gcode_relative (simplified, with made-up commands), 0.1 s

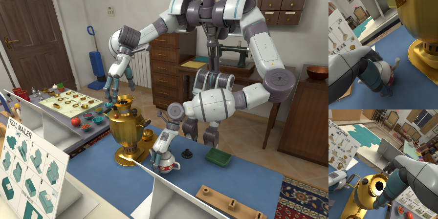R 728 -40 303, -1 0 -100, 99 16 -1, 116, tips 21 -10 153, 30 126 155, 6 126 155. L 704 155 -16, 0 0 -100, -99 -16 0, 96, tips 22 3 154, 31 -112 155, 5 -116 154. Base. Camera 1222 634 662, -66 -57 -49, -64 77 -4

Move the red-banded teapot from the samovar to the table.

T1 G91 G1 X-0.7 Y-0.2 Z-8.2 A0.0 B0.0 C0.0 S113.1
T1 M100 (thumb) -0.1 3.0 0.3
T1 M100 (index) 0.1 -1.0 0.0
T2 G91 G1 X0.0 Y0.1 Z0.4 A0.0 B0.0 C0.0 S98.9
T2 M100 (thumb) 0.0 2.0 -1.0
T2 M100 (index) 0.7 -1.9 0.0
T2 M100 (middle) 0.1 -3.0 0.0
